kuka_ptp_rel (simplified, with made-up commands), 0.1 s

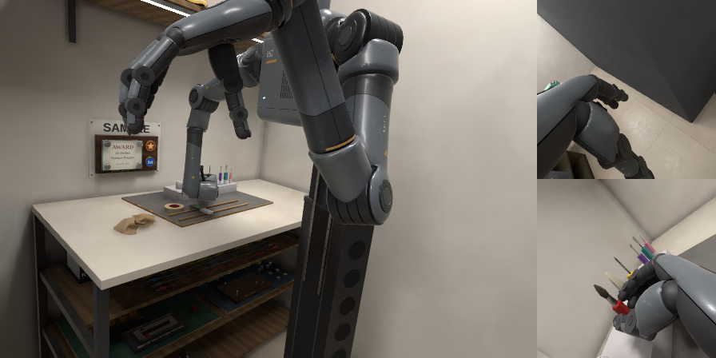R joints 34 65 -116 80 -145 97 82, 147 -637 95, 40 -91 -12, -91 -40 6, 18, tips 16 29 124, 25 64 125, 6 63 125, -14 43 56. L joints 6 19 21 144 29 -115 5, 421 358 384, 1 0 -100, -100 0 -1, 96, tips 17 13 122, 29 -106 123, 6 -107 125, -18 -107 121. Torso joints 809. Base. Camera 502 704 402, -46 -87 -20, -89 44 11

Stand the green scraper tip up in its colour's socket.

R: PTP_REL {A1 0.13, A2 0.16, A3 -0.14, A4 1.31, A5 0.13, A6 0.82, A7 0.44}
R: GRIP(18.8)
R: SET_ring({ring_x 0.0, ring_y -0.6, ring_z 2.2})
